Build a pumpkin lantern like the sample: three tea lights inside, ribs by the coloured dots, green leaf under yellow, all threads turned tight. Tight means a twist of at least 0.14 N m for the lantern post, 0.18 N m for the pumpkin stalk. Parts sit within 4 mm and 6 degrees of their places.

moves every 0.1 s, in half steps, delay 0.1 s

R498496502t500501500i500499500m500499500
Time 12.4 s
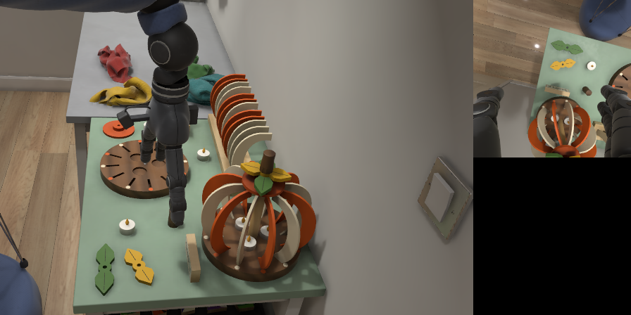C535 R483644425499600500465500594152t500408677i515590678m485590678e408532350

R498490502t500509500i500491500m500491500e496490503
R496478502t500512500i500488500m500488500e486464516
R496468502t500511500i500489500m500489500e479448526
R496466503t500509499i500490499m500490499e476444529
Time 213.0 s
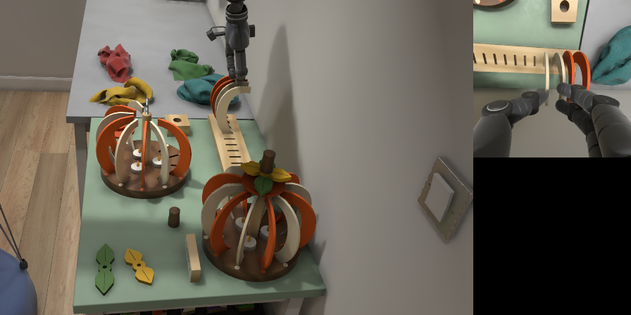C535 R521659576516598512481491598013t500481677i515517678m485517678e466551468

R498506498
R497514494
R497520490
R500522486500498500500
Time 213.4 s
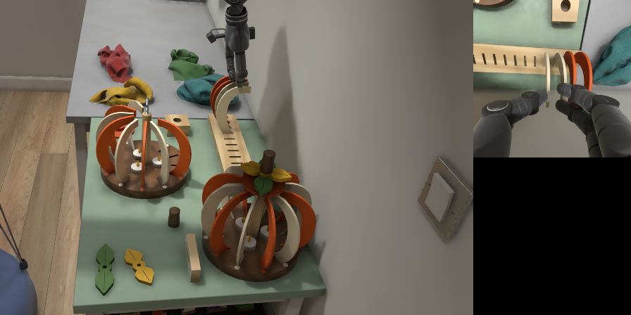C535 R521660575516598512481491598013t500481677i515517678m485517678e467553467

R502520486
R500518486
R499514488
R499510490
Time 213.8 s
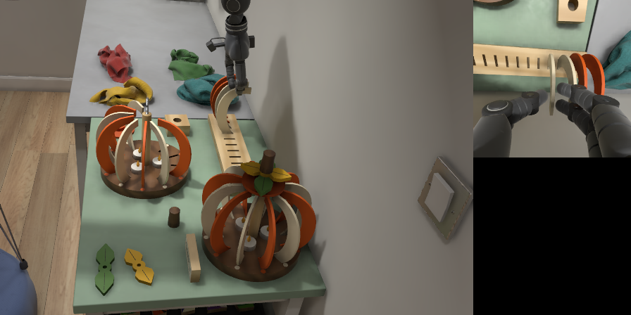C535 R521665572515598512480491598013t500481677i515517678m485517678e467555464

R499506494
hold
hold
hold
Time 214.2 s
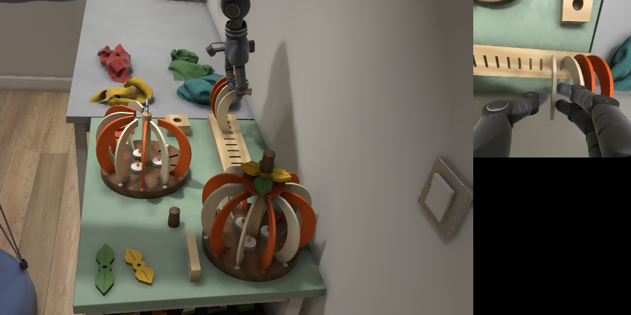C535 R521668570515598512480491598013t500481677i515517678m485517678e468557462

Rt500505500i500494500m500495500
hold
Rt500505500m500495500
Rt500505500i500494500m500495500
Rt500501500i500499500m500495500
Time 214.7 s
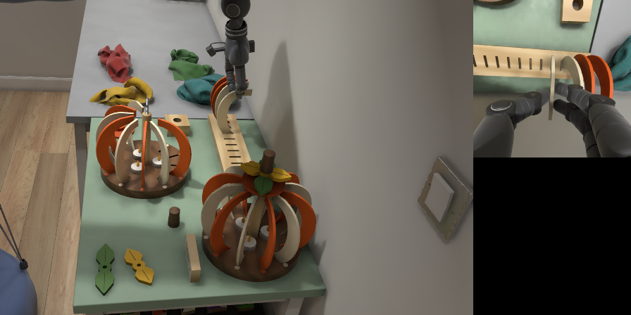C535 R521668570515598512480491598004t500486677i515512679m485512678e468557462

Rt500505498i500495498m500497499
Rt500515493i500488494m500490495
Rt500524487i500481491m500483491
Rt500527485i500479490m500481490
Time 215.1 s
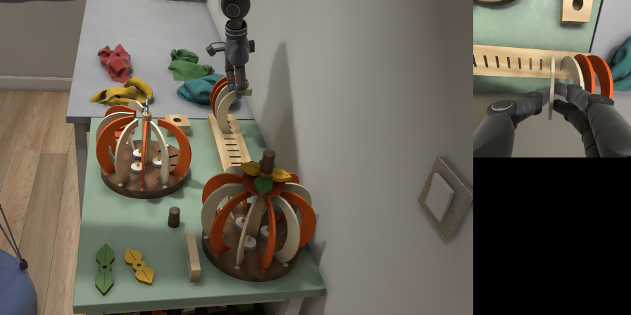C535 R521668570515598512480491598002t500486677i515511678m485511678e468557462

R498496504t500526486m500481491
R497496506i500479490
hold
R498490504e499494508
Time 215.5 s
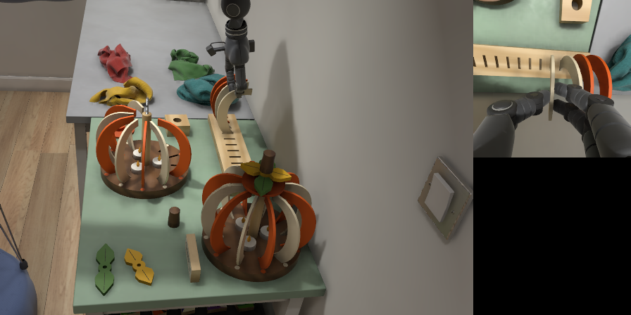C535 R521667570515598512480491598000t500488676i515510678m485510678e468557463

R498478502
R496464502
R494456497500496500500
R489452491500482500500
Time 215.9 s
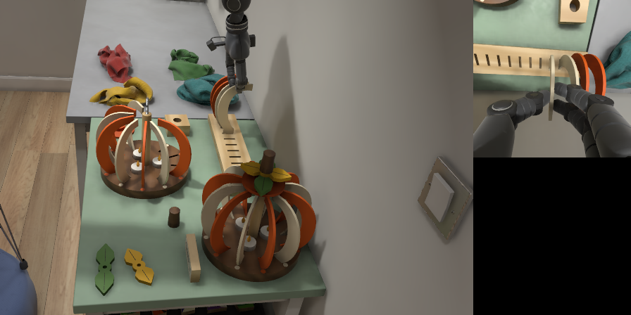C535 R521664570515598512480491598000t500488676i515510678m485510678e467554463

R483456478498464500500
R472470466498444500500e494470453
R463484457498424500500e493474441
R458492449500408500500e492476435
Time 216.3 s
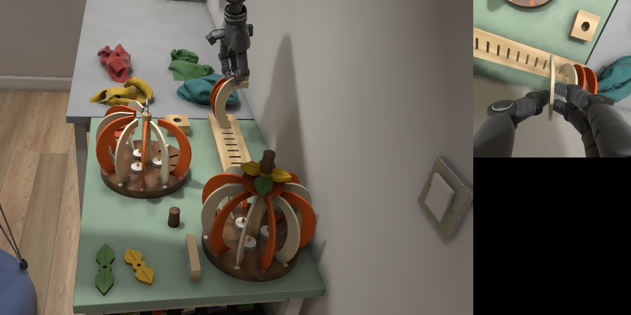C535 R518656566512598515457492590000t500488676i515510678m485510678e466547455

R454498444500400500500e491478441
R452498446498398500500e490476452
R450500446498396500500e488470464
R452500446498396500500e487464476
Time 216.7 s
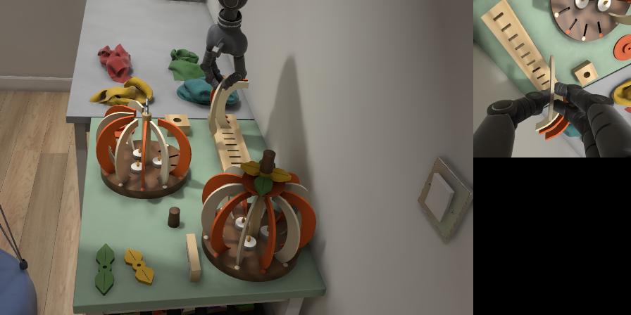C535 R509655555501598519409493540000t500488676i515510678m485510678e464541442

R452500446498396500500e486460486
R452498446500398500500e484458496
R452500444500396500500e483454504
R450500446498396500500e482450514
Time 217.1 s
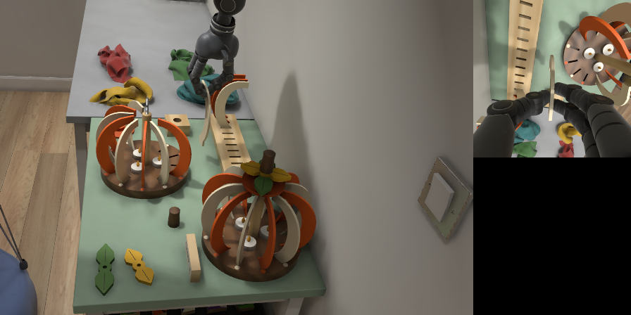C535 R499655543488598514406494466000t500488676i515510678m485510678e460531438

R452500448498398500500e481448522
R452502448498400500500e481448526
R454504450498404500500e481450526
R459510457500414500500e490472517
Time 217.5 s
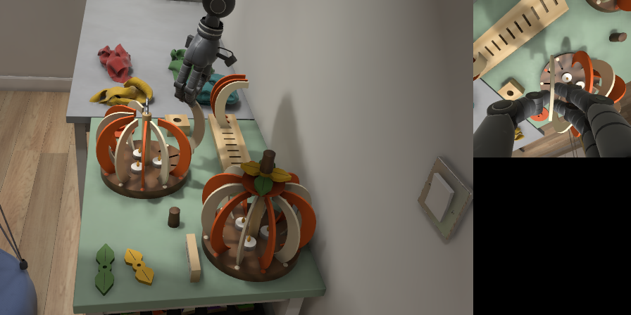C535 R487656529482598501463494407000t500488676i515510678m485510678e455520440

R466516466500430500500e504510498
R477520475498452500500e514534488
R488520486498474500500e515538490
R492514497500490500500e512526497
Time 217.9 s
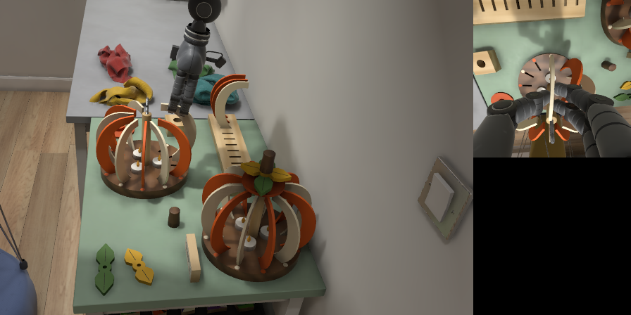C535 R481660522483598494505495400000t500488676i515510678m485510678e455518440

R496504502500496502500e508514501
hold
hold
R496498502
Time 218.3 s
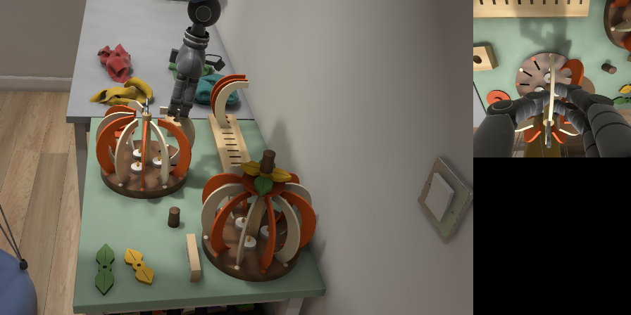C535 R481662521483598493510495401000t500488676i515510678m485510678e456521439

R498498502
hold
R500498502500502498500
R500500502
R498502502
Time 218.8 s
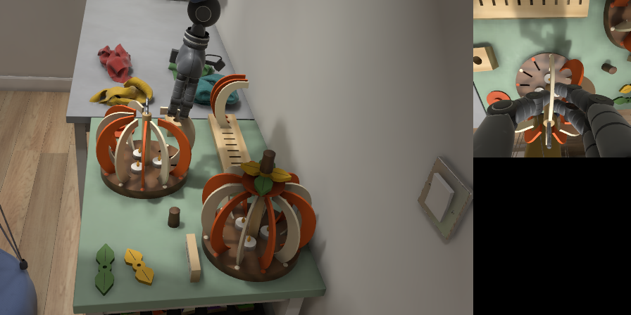C535 R481662521483598493509495401000t500488676i515510678m485510678e456521439

R498508502
R498510502
R498510502
R498504502
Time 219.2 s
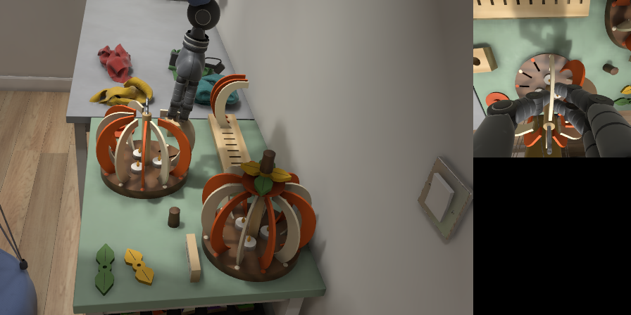C535 R481664521483598493509495401000t500488676i515510678m485510678e457523439

hold
hold
R498504502
R498512502
R498514502
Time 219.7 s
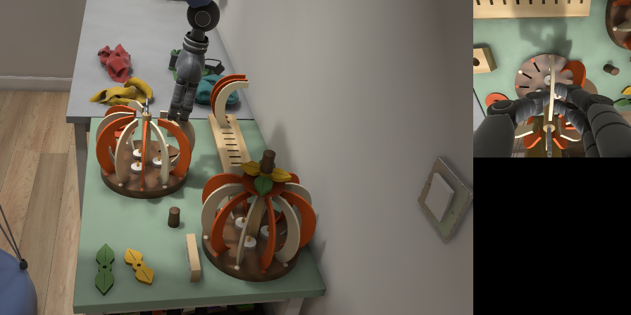C535 R481665521484598493509495401000t500488676i515510678m485510678e457524439

R498512502
hold
hold
R496502500
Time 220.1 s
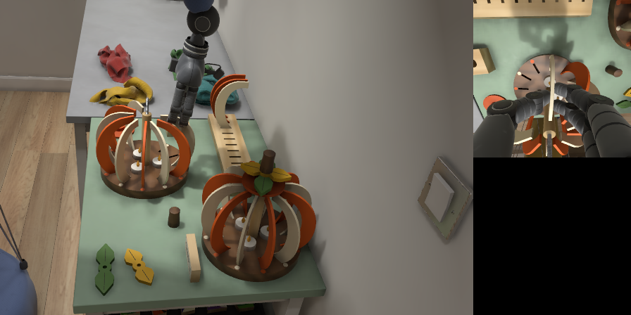C535 R481668522483598493509495401000t500488676i515510678m485510678e458525440

Rt500517492i500486494m500487494
R498500502t500504499i500497499m500497499
Rt500499500i500501500m500501500
Rt500498500i500502500m500502500
Rt500497500i500503500m500503500
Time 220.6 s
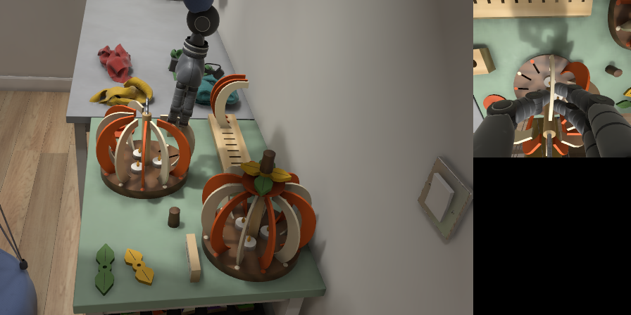C535 R481668522484598493509495401002t500487677i515511678m485511678e458525440

Rt500496500i500504500m500504500
hold
Rt500499500m500504500
hold
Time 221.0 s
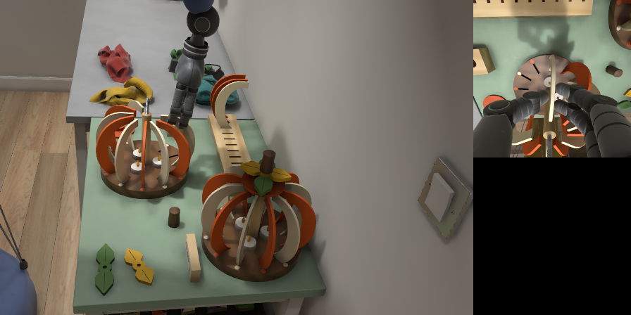C535 R481668522483598493509495401009t500483677i515515678m485514678e458526440

hold
hold
R496494502
R494486501
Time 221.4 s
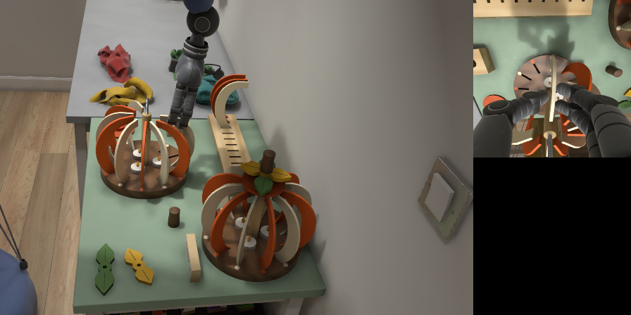C535 R481668522483598493509494401010t500483677i515516678m485516677e458526440

R490472501
R488458503500504500500i500501500
R487444508500512500500t500499500
R494442517498524500500
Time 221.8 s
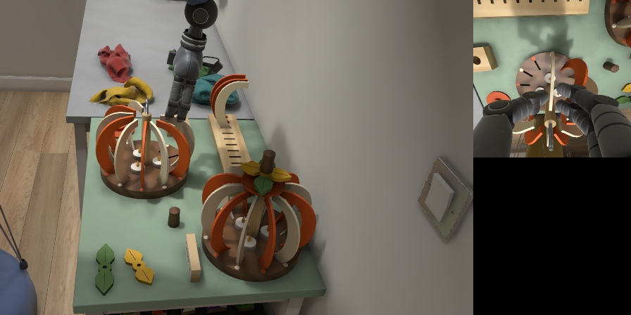C535 R479662522483598494507495400011t500483677i515516678m485517678e457523438

R506454531498544500500
R521470547498566502500e510520503
R537488559498586502500e519542506
R544500568500596502500e525560507
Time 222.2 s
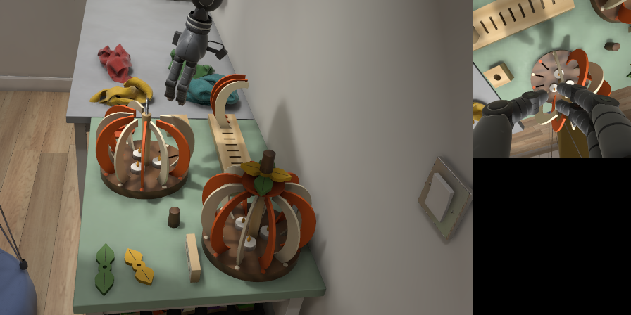C535 R482653529482598499469493405012t500482677i515517679m485517678e456522437

R546504570500600502500e526566505
R546504568500600500500e523564507
R544504568500600500500e521560509
R544504570500602500500
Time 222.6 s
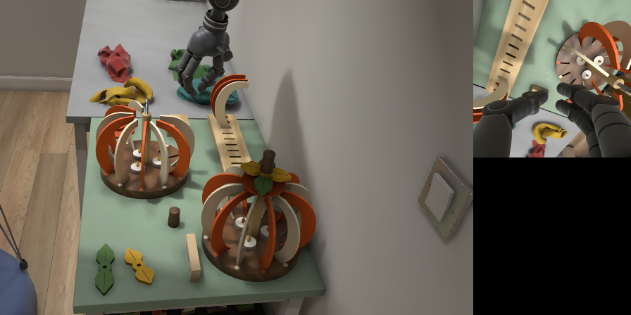C535 R493655544484598511414491450012t500482677i515517679m485517678e461534439

R544504572502602500500
R544504572502600500500
R544504570502600500500e515548540
R544504572502600500500e512542548
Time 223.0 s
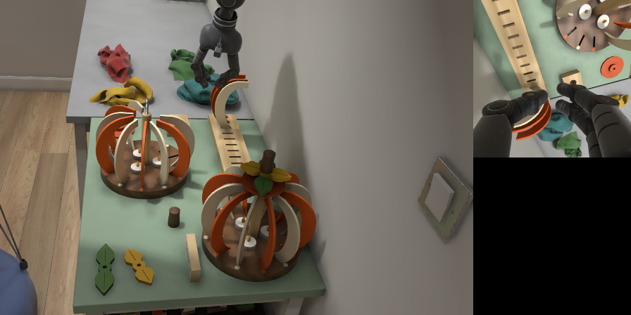C535 R502656557493598518401490513012t500482677i515517679m485517678e465545444

R544504574502600500500e511542558
R544504572502600500500e510542570
R539506565502592498500e506534569
R533506558502580498500
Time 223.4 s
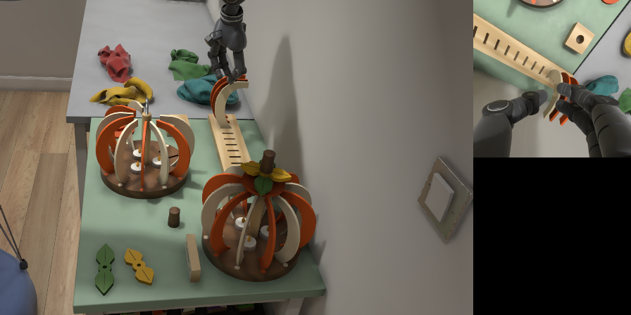C535 R513658573507598519443488581012t500482677i515517679m485517678e467553456

R525504545502562498500
R517502530500540498500e497506542
R506500515500520498500e497492528
hold
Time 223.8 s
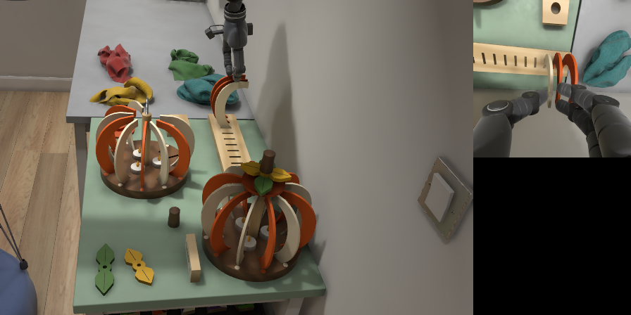C535 R519659581514598515479488597012t500482677i515517679m485517678e467557468

hold
R498498502500500498500
hold
hold
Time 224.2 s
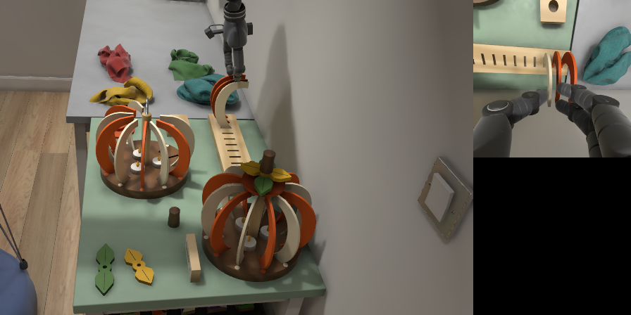C535 R519659582515598515480488597012t500482677i515517679m485517678e467555469

R498502502
R498506498
R501512494
R503518492
